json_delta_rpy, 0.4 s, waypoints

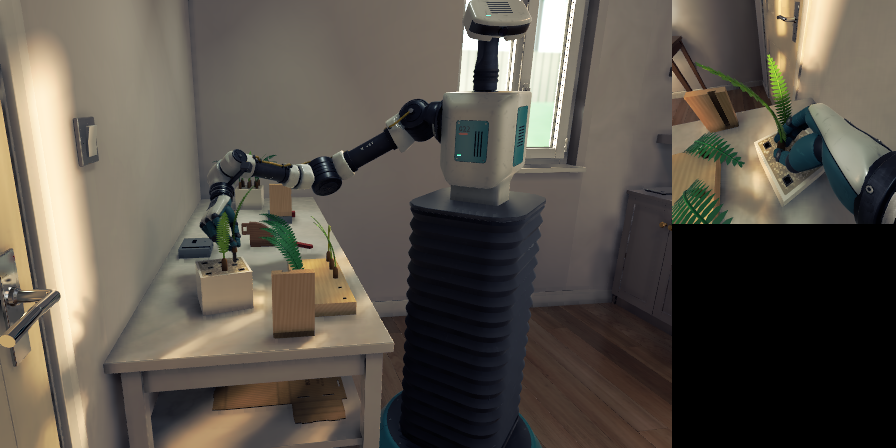R 526 -442 918, -3 57 -82, 99 14 6, 7, tips 15 35 124, 24 56 125, 6 57 126, -10 43 56, -22 42 51. Base. Camera 1282 418 1269, -79 -56 -26, -58 81 1

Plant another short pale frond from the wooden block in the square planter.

{"arm": {"position": {"x": -0.2, "y": 0.6, "z": -10.9}, "grip": 0.00, "thumb": {"thumb_x": 0.1, "thumb_y": 12.7, "thumb_z": -4.0}, "index": {"index_x": -1.0, "index_y": -4.9, "index_z": -1.7}, "middle": {"middle_x": -0.4, "middle_y": -7.9, "middle_z": -3.5}, "ring": {"ring_x": -0.2, "ring_y": -0.2, "ring_z": -0.1}, "little": {"little_x": 0.3, "little_y": 0.0, "little_z": -0.1}}, "base": {"forward": 0.0, "left": -0.1, "turn_left": 0.0}}
